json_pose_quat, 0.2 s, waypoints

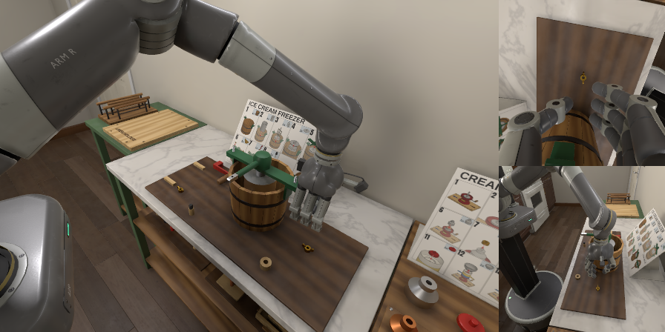R 686 -12 153, -1 0 -100, -92 -39 1, 30, tips 0 -27 176, 30 25 178, 0 26 178, -30 25 178. Base. Camera 274 -313 627, 46 69 -56, 85 -53 4
{"arm": {"position": [0.686, -0.012, 0.153], "rotation": [0.004, 0.834, -0.551, -0.005], "gripper": 0.030, "thumb": [0.000, -0.027, 0.176], "index": [0.030, 0.025, 0.178], "middle": [0.000, 0.026, 0.178], "ring": [-0.030, 0.025, 0.178]}, "base": [0.000, 0.000, 0.000]}

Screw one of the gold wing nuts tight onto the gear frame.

{"arm": {"position": [0.687, -0.028, 0.074], "rotation": [0.002, 0.836, -0.549, 0.000], "index": [0.030, 0.026, 0.179], "ring": [-0.030, 0.026, 0.179]}}
